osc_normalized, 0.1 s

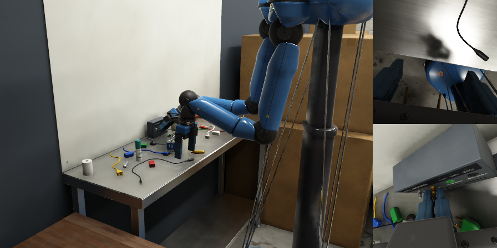R 608 -301 52, 75 13 -64, -34 -76 -55, 7. L 437 119 82, 7 -3 -100, -42 -91 0, 94. Base. Camera 277 1482 606, 11 -95 -28, -99 -11 0

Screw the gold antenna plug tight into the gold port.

[0.001, 0.002, -0.001, 0.191, -0.084, 0.001, 0.99, 0.000, 0.000, 0.000, 0.000, 0.000, 0.000, -1.00, 0.000, 0.000, 0.000]
